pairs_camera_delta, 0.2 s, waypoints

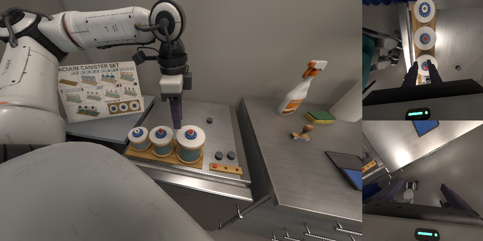R 442 191 138, 0 74 67, 69 49 -54, 128. L -10 2 406, 5 74 67, 8 -67 74, 31. Base. Head 40 42. Camera 479, 0 -74 -67

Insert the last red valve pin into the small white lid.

R: position x=+0 y=+0 z=+0 rotation rx=+0.1 ry=+0.0 rz=+0.0 | L: position x=+48 y=+9 z=-19 rotation rx=-0.5 ry=-0.4 rz=-3.3 | base forward=+0 left=+0 turn_left=+0.0 | head pan=-0.1 tilt=+0.0
